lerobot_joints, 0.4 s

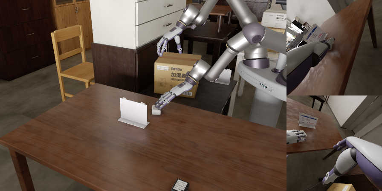R joints -11 31 107 -74 22 68, 615 -177 234, 0 0 -100, 100 3 0, 106, tips 16 -12 136, 28 115 137, 6 116 138, -18 116 134. L joints -11 66 96 -127 36 129, 663 53 3, 8 6 -100, -99 -9 -8, 32, tips 61 -115 81, 33 -157 107, 6 -170 111, -22 -161 106. Camera 1140 1145 679, -23 -86 -46, -96 26 0
{"right_j1.pos": -10.6, "right_j2.pos": 31.1, "right_j3.pos": 106.9, "right_j4.pos": -74.3, "right_j5.pos": 22.2, "right_j6.pos": 68.3, "right_grip.pos": 100, "right_thumb_x.pos": 16.4, "right_thumb_y.pos": -12.1, "right_thumb_z.pos": 135.7, "right_index_x.pos": 28.4, "right_index_y.pos": 114.7, "right_index_z.pos": 137.3, "right_middle_x.pos": 5.5, "right_middle_y.pos": 115.8, "right_middle_z.pos": 137.9, "right_ring_x.pos": -17.6, "right_ring_y.pos": 115.8, "right_ring_z.pos": 133.9, "left_j1.pos": -10.5, "left_j2.pos": 65.9, "left_j3.pos": 96.2, "left_j4.pos": -126.8, "left_j5.pos": 35.6, "left_j6.pos": 129.1, "left_grip.pos": 30, "left_thumb_x.pos": 61.2, "left_thumb_y.pos": -114.6, "left_thumb_z.pos": 81.5, "left_index_x.pos": 33.2, "left_index_y.pos": -156.6, "left_index_z.pos": 107.4, "left_middle_x.pos": 5.5, "left_middle_y.pos": -170.0, "left_middle_z.pos": 110.9, "left_ring_x.pos": -22.3, "left_ring_y.pos": -160.6, "left_ring_z.pos": 106.1}

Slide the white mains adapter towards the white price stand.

{"right_j1.pos": -10.6, "right_j2.pos": 31.1, "right_j3.pos": 106.9, "right_j4.pos": -74.2, "right_j5.pos": 22.2, "right_j6.pos": 68.2, "right_grip.pos": 100, "right_thumb_x.pos": 16.4, "right_thumb_y.pos": -12.1, "right_thumb_z.pos": 135.7, "right_index_x.pos": 28.4, "right_index_y.pos": 114.7, "right_index_z.pos": 137.3, "right_middle_x.pos": 5.5, "right_middle_y.pos": 115.7, "right_middle_z.pos": 137.9, "right_ring_x.pos": -17.6, "right_ring_y.pos": 115.8, "right_ring_z.pos": 133.9, "left_j1.pos": -14.8, "left_j2.pos": 71.6, "left_j3.pos": 86.0, "left_j4.pos": -116.9, "left_j5.pos": 33.9, "left_j6.pos": 120.7, "left_grip.pos": 15, "left_thumb_x.pos": 61.1, "left_thumb_y.pos": -114.3, "left_thumb_z.pos": 81.7, "left_index_x.pos": 33.3, "left_index_y.pos": -155.2, "left_index_z.pos": 108.8, "left_middle_x.pos": 5.5, "left_middle_y.pos": -161.1, "left_middle_z.pos": 120.2, "left_ring_x.pos": -22.3, "left_ring_y.pos": -160.5, "left_ring_z.pos": 106.1}
